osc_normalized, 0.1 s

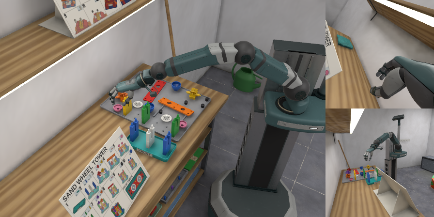R 252 -783 323, 6 -34 -94, 24 -91 34, 32, tips 15 23 124, 21 70 126, 4 70 125. Base. Camera 1396 -434 1332, -75 -10 -66, -16 99 3

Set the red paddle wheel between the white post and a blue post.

[0.000, 0.000, 0.000, 0.000, 0.000, 0.000, 0.32, 0.000, 0.000, 0.000, 0.000, 0.000, 0.000, 0.000, 0.000, 0.000, -0.009, 0.000, 0.000]
